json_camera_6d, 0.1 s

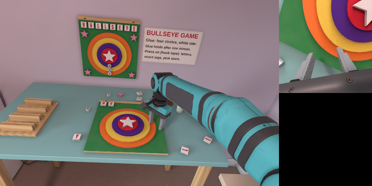R 78 147 813, -8 85 52, -71 -41 57, 52. Camera 600, 8 -85 -52
{"arm": {"position": [0.078, 0.147, 0.813], "rotation": [-0.697, 0.325, -0.639, -0.712, -0.414, 0.566], "gripper": 0.052}}

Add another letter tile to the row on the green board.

{"arm": {"position": [0.150, 0.188, 0.769], "rotation": [-0.519, 0.414, -0.748, -0.851, -0.326, 0.411], "gripper": 0.052}}
